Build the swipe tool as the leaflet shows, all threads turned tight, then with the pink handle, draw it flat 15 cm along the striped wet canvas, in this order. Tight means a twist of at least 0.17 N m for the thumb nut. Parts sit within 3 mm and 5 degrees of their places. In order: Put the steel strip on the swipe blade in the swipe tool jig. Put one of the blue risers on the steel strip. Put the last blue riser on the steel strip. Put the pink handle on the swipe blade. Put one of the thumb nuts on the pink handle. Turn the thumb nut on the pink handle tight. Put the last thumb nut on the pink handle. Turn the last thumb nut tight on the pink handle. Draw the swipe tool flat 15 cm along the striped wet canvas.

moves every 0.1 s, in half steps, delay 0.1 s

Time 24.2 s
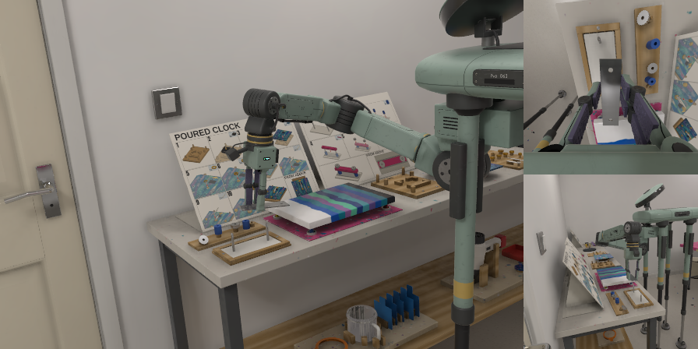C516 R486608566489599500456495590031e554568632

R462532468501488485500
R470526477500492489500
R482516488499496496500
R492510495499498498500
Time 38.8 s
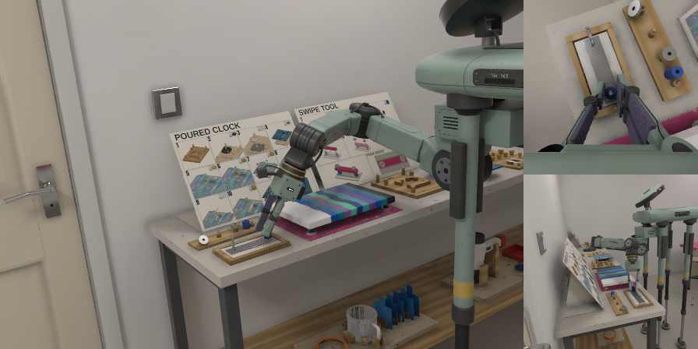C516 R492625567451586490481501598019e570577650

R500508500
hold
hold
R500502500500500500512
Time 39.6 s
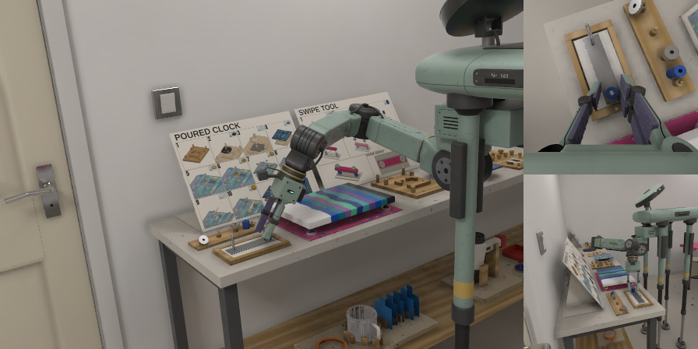C516 R492626567450586490481500598031e570578650

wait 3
R501494502
R499484503
R497468503500498500500
R495458508500498500511
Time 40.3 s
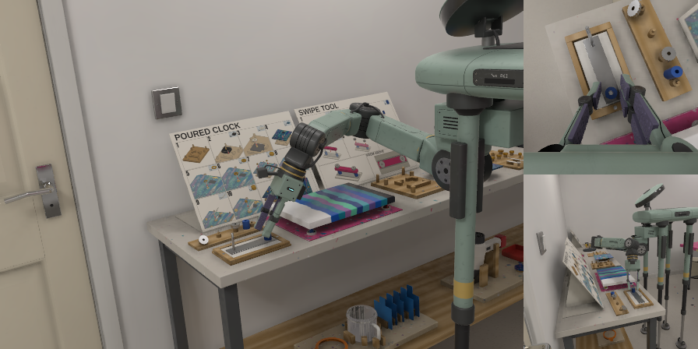C516 R492624568451586490481500598031e570577650

R487452522500496500500
R478450538499494498500e514500508
R466462556499490498500
R460480569502486499500
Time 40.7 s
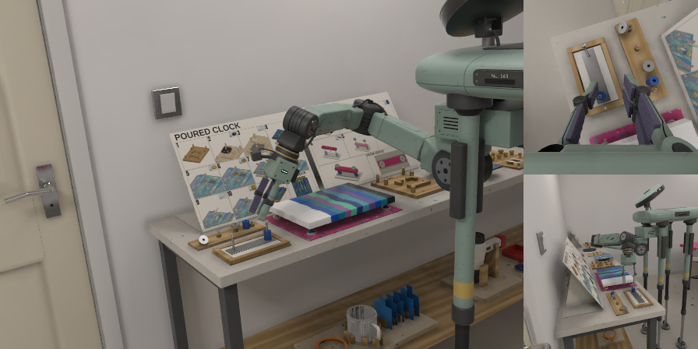C516 R489614573452587488477501597042e573575651

R458498574503484501500
R461512571500486500500
R469520557500488500500
R475522542500492500500
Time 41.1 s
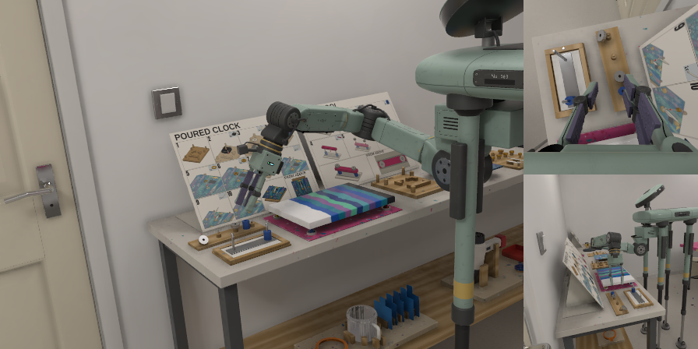C516 R480614589454587483467501594042e576580654

R485518523501496502500
R494512511
hold
R501502502
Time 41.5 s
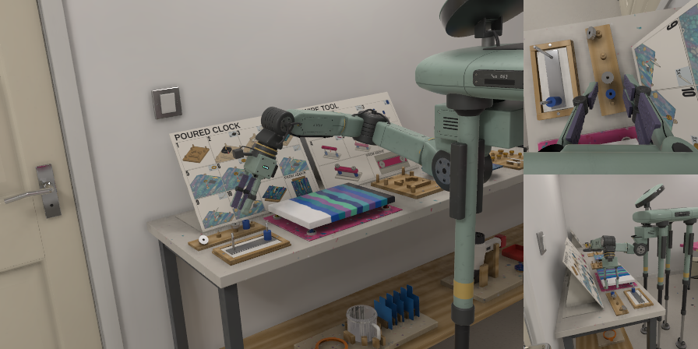C516 R477617593454587482464500593042e577584656

hold
R500500500
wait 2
R502508499500500500488
R502516499
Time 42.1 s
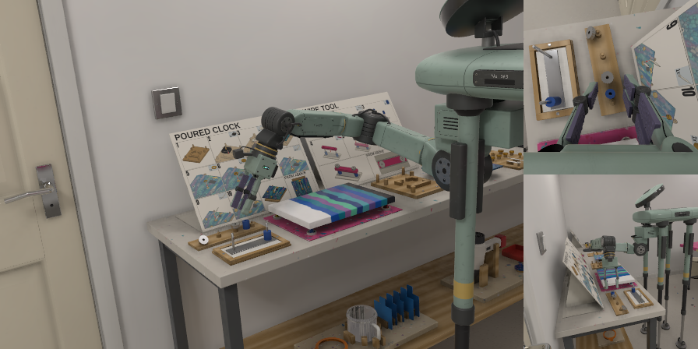C516 R477618593454587482464500593042e577585656

R502526499
R502534499
R500534500
R500528500
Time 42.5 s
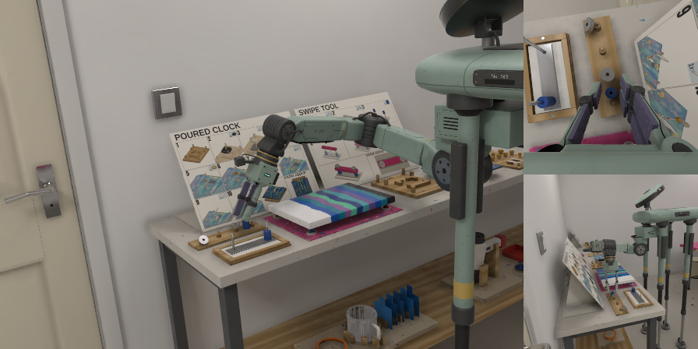C516 R478624593454587482464500593030e578587656

R502520499
R502512499
R500504500
hold
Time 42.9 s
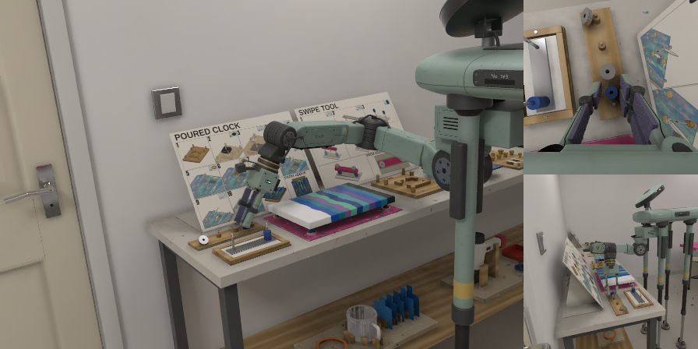C516 R478627593454587482464500593030e578589657

R500500500500500500485
hold
hold
hold
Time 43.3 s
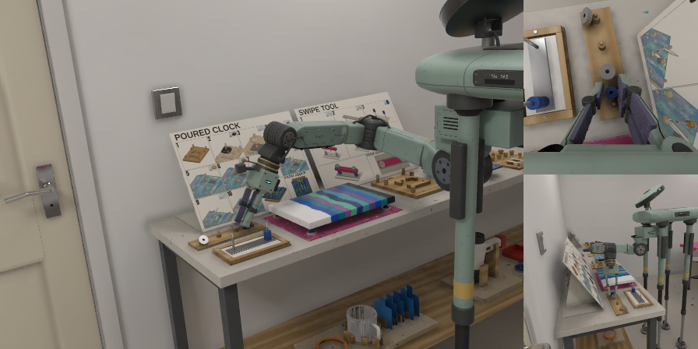C516 R478627593454587482464500593020e578589657

R500500500500500500492
hold
hold
R500500500500500500504
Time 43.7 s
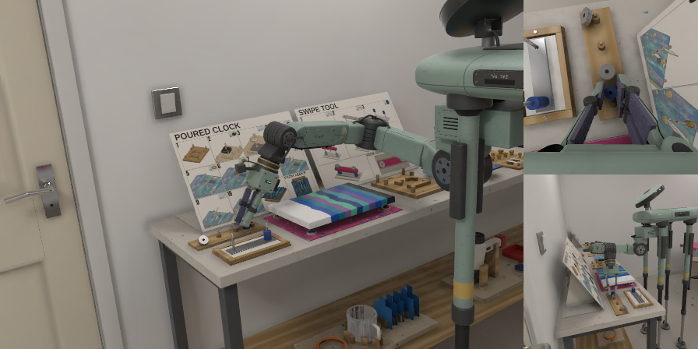C516 R478627593454587482464500593019e578589657

hold
hold
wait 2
R500496500
R499490498
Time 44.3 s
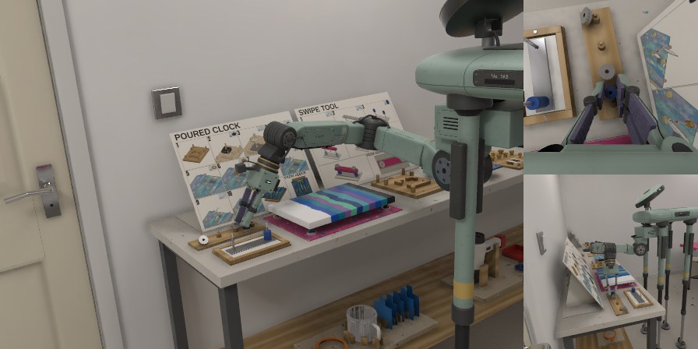C516 R478627593454587482464500593019e578589657

R498480494
R498472488
R496464474500502500500
R494460457500504500500
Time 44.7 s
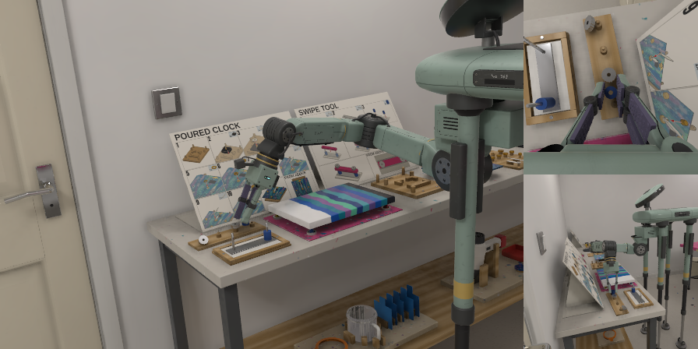C516 R477623592454587482464500593019e577587656

R489456438500506500500
R485458422500508500500
R484466408500510500500
R483476401500512500500e437472443
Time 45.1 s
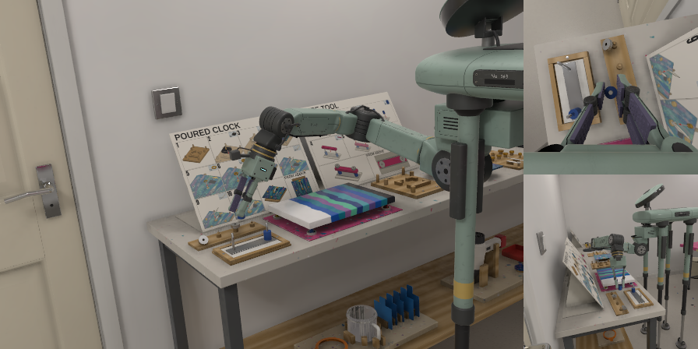C516 R475614579453587484468500595019e569579649

R483486412501512502500e444478444
R484494425499512503500
R488502442498510501500
R493506460498508501500
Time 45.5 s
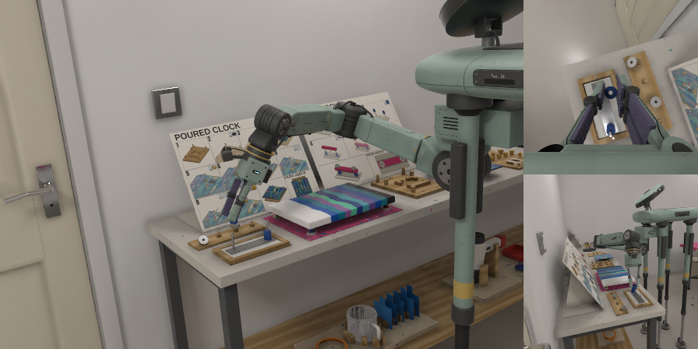C516 R472611560452587488476500597019e557573637

R495508476
R498508490500502500500
hold
hold
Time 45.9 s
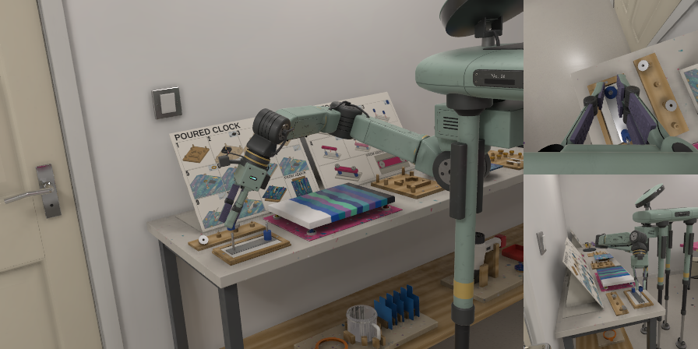C516 R471612554451587490480500598019e553573633

R500500500
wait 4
R500502500
R500504500
R500506500
R500506500
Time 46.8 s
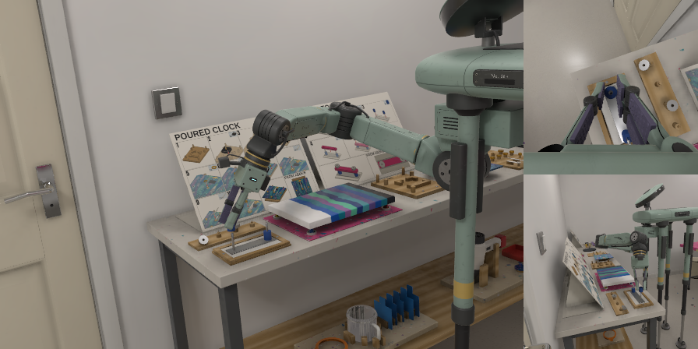C516 R471613554451587490480500598019e553573633

R500506500
R501508502
R501510502
R500512500
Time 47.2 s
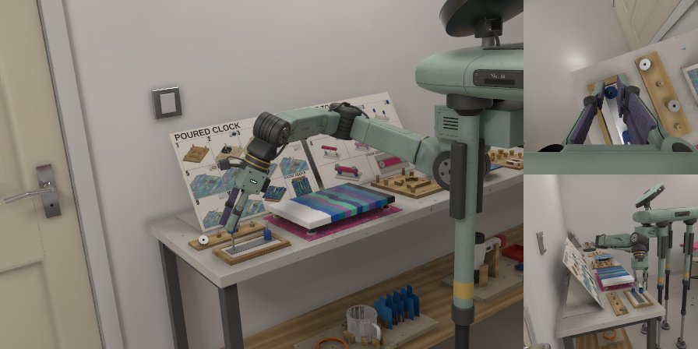C516 R471614554451587490480500598019e553573633

R500510500
R500510500
R500510500
R500510500
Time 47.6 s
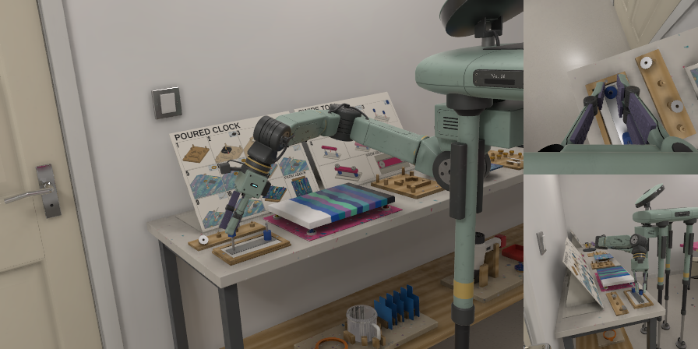C516 R471617554451587490481500598019e553574634

R500510500
R500514500
R500500500
hold
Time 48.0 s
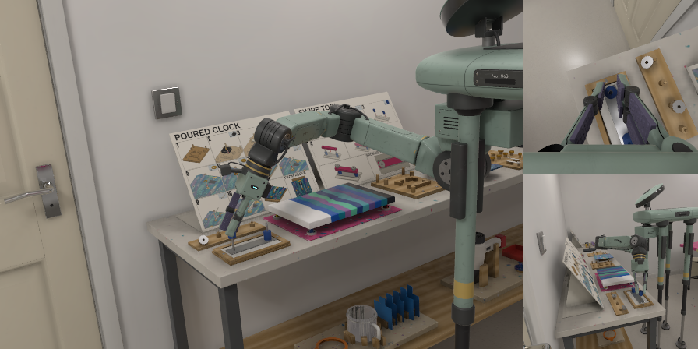C516 R471618554450586490481500598019e553575634

hold
hold
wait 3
R499496498
hold
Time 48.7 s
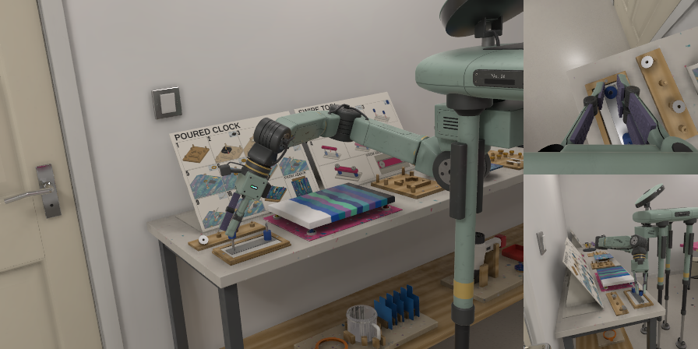C516 R471618554451587490480500598019e553575634

R500504500
R500510500
R500512500
R500512500
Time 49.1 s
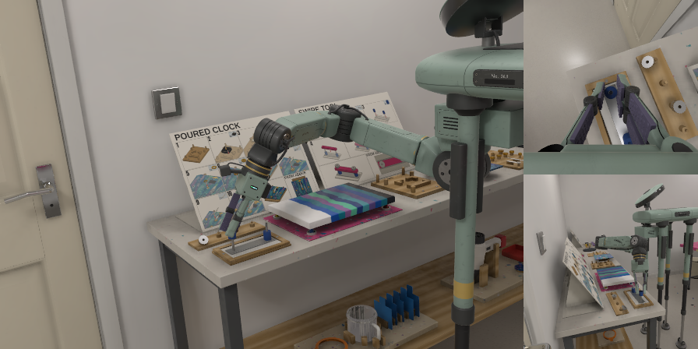C516 R471618554451587490481500598019e553575634

R500512500
R500510500
R500510500
R500510500
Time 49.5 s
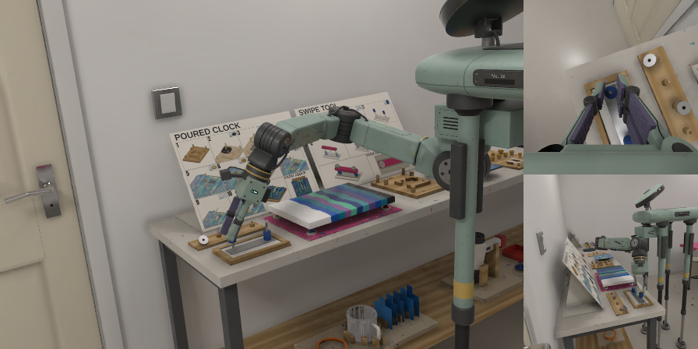C516 R470621554451587490480500598019e553576634

R500512500
R500512500
R500510500
R501510502
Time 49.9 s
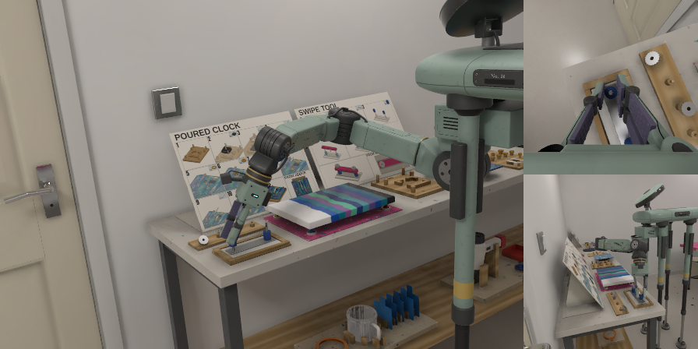C516 R471623554451587490480500598019e552577634

R501512502
R500512500
R500510500
R502508499
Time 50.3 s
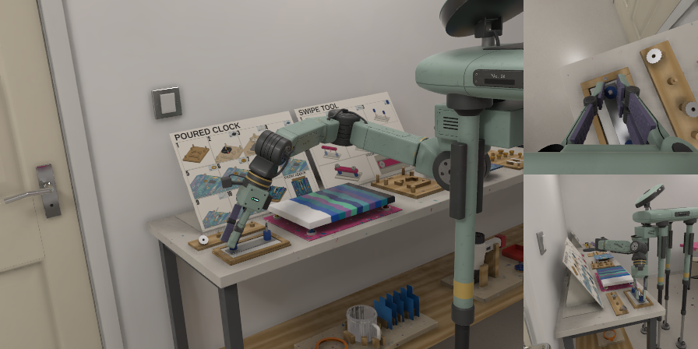C516 R471625554451587490481500598019e552578634

R500504500
hold
R500500500
hold
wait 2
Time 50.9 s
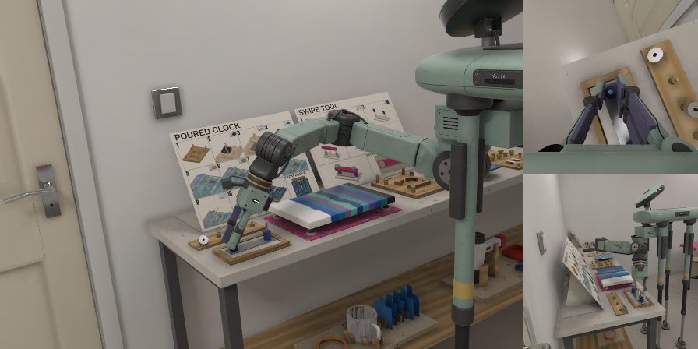C516 R471626554451587490481500598019e552578634

hold
hold
R500500500500500500512
hold
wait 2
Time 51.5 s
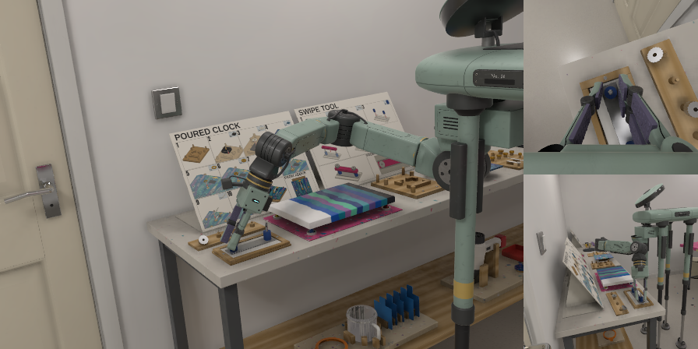C516 R471626554451587490481500598029e552578634

hold
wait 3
R500494500
R500484500
R503472501
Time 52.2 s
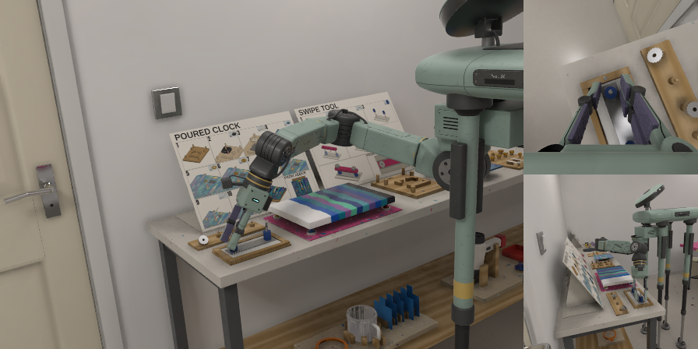C516 R471625554451587490480500598031e552578634

R507462506502502499511
R517454517502504499500
R530450527499508498500
R543450544499512496500
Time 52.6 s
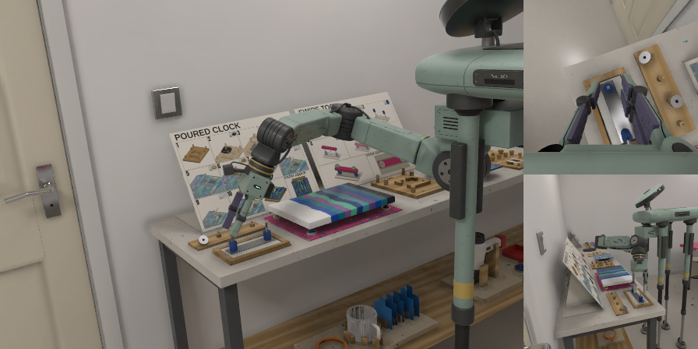C516 R473617557451587491482500598038e554574635

R554454552500514496500
R565462563500516496500
R572466571500518496500
R576468574500520494500
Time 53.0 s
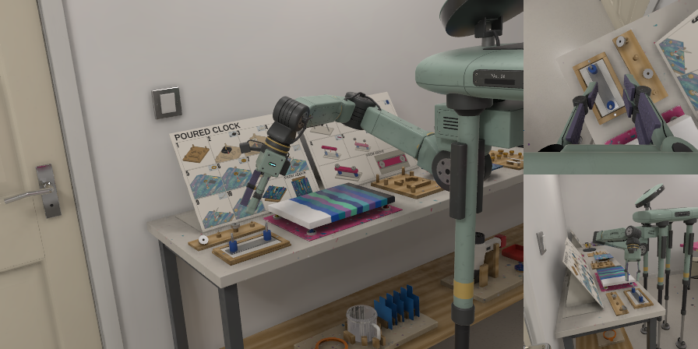C516 R486607569452588496494501600042e565568642

R578468573500520494500
R578470573500520496500e577492539
R578474575502520495500e576498537
R579478577502518493500
